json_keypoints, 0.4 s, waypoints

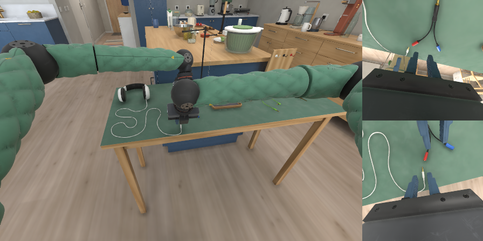R 651 -16 44, 47 5 -88, 10 -100 0, 24. L 732 -51 57, -49 -10 -86, 21 -98 -1, 24. Camera 149 -3 455, 78 -2 -63, -3 -100 0
{"right": {"points": [594.8, -21.8, 149.6, 649.0, 6.1, 43.9, 653.5, -38.1, 43.8]}, "left": {"points": [791.2, -38.5, 161.2, 736.8, -71.9, 57.3, 727.5, -29.2, 57.6]}}

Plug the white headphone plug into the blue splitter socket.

{"right": {"points": [587.1, -22.7, 154.8, 641.4, 5.2, 49.1, 645.8, -39.0, 49.0]}, "left": {"points": [790.6, -29.2, 158.1, 761.0, -85.7, 54.2, 731.0, -53.8, 54.6]}}
